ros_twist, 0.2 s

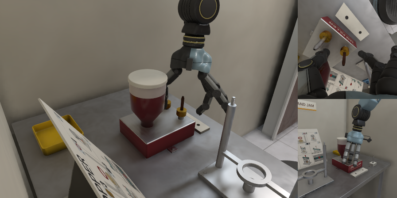R 690 0 901, 9 16 -98, -91 42 -1, 87, tips 0 -67 176, 30 124 157, 0 44 178, -30 125 156. Camera 911 572 1268, -16 -85 -50, -98 18 1

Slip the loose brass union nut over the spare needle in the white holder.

twist: {linear: {x: 0.022, y: -0.028, z: 0.048}, angular: {x: 0.40, y: -0.02, z: 0.04}}
gripper: {position: 0.078}
thumb: {thumb_x: 0.000, thumb_y: 0.037, thumb_z: -0.002}
index: {index_x: 0.000, index_y: 0.000, index_z: 0.000}
middle: {middle_x: 0.000, middle_y: 0.005, middle_z: -0.005}
ring: {ring_x: 0.000, ring_y: -0.005, ring_z: 0.005}
